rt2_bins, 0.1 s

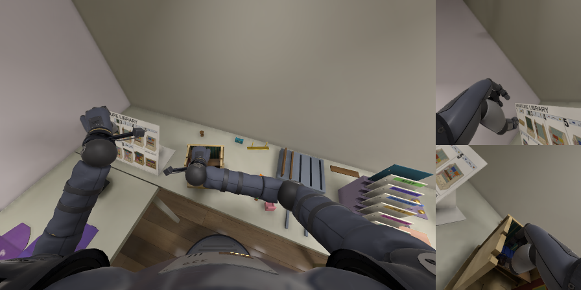R 495 90 137, 29 1 -96, 96 3 29, 7, tips 15 31 124, 15 61 125, 7 45 64, -10 42 58, -22 41 52. L 530 397 351, 61 35 -71, -61 -35 -71, 28, tips 14 -18 124, 15 -76 126, 6 -44 74, -10 -40 66, -21 -39 60. Base. Head 0 52. Camera 126 1 724, 61 0 -79, 0 -100 0

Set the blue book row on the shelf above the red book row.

0 129 128 127 128 128 128 255 128 128 128 128 128 128 128 128 128 128 128 128 128 128 128 128 128 128 128 128 128 182 128 128 128 128 128 128 128 128 128 128 128 128 128 128 128 128 128 128 128 128
